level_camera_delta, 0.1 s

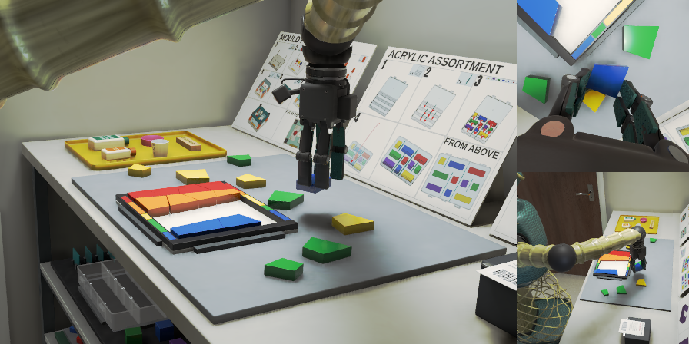R 112 289 1050, 1 100 1, 48 -1 88, 50. Base. Camera 1236, 1 27 96, 100 -3 0

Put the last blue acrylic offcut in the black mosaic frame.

R475499491499461500490 B500500500
